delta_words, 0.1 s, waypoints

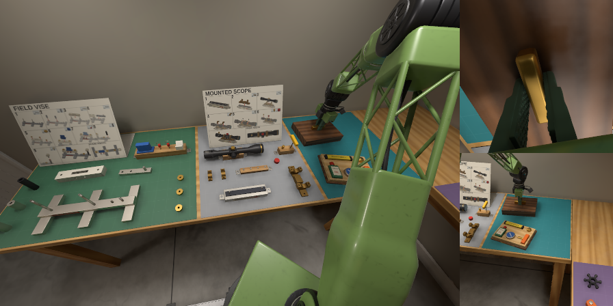R 517 639 737, 0 100 0, 20 0 -98, 18. Base. Camera 680, 0 76 65, 100 0 0

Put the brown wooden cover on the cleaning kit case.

R right 3 up 42 near 13 tipaway 0 close 10 B500500500
